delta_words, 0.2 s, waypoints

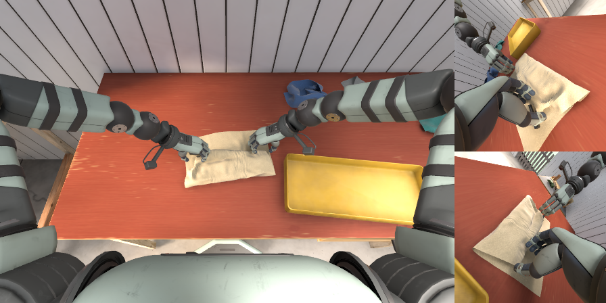R 116 621 333, 0 100 0, -100 0 0, 38, tips 13 14 105, 17 64 105, 3 64 106, -11 65 103. L -102 619 301, 0 100 0, -100 0 -8, 38, tips 12 -14 105, 18 -64 106, 3 -65 106, -11 -65 102. Base. Head 0 62. Camera 1515, 0 88 47, 100 0 0

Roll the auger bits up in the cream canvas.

R up 1 away 1 open 1t500500500i500500500m500500500r500500500 L down 1 open 1t500500500i500500500m500500500r500500500 B500500500 E501499
